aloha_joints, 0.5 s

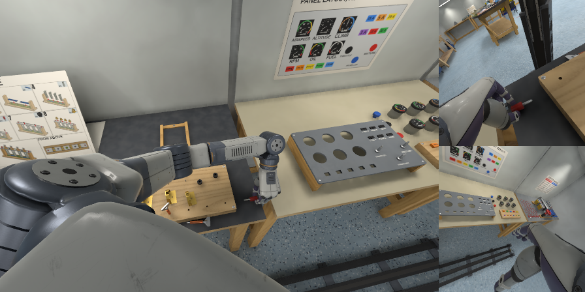R joints 117 89 -67 107 -86 103 -161, 391 -470 556, 0 0 -100, 100 0 0, 96, tips 15 -12 123, 21 106 124, 4 106 125, -13 107 122, -28 104 102. L joints 40 18 -56 70 78 -98 -91, 429 90 15, -14 15 -98, 71 70 0, 3, tips 15 -33 124, 16 -59 126, 7 -44 67, -10 -40 60, -21 -40 54. Torso joints 855. Base. Camera 112 42 699, 51 34 -79, 56 -83 0
[0.692, 0.317, -0.973, 1.221, 1.354, -1.717, -1.590, 0.03, 0.015, -0.033, 0.124, 0.016, -0.059, 0.126, 0.007, -0.044, 0.067, -0.010, -0.040, 0.060, -0.021, -0.040, 0.054, 2.049, 1.553, -1.176, 1.869, -1.506, 1.789, -2.818, 1.00, 0.015, -0.012, 0.123, 0.021, 0.106, 0.124, 0.004, 0.106, 0.125, -0.013, 0.107, 0.122, -0.028, 0.104, 0.102, 0.855, 0.000, 0.000, 0.000]

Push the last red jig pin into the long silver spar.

[0.740, 0.364, -0.950, 1.367, 1.427, -1.795, -1.466, 0.00, 0.016, -0.039, 0.122, 0.017, -0.053, 0.124, 0.007, -0.045, 0.064, -0.010, -0.042, 0.058, -0.021, -0.040, 0.052, 2.049, 1.552, -1.176, 1.868, -1.507, 1.789, -2.818, 1.00, 0.015, -0.012, 0.123, 0.021, 0.106, 0.124, 0.004, 0.106, 0.125, -0.013, 0.107, 0.122, -0.028, 0.104, 0.102, 0.855, 0.000, 0.000, 0.000]
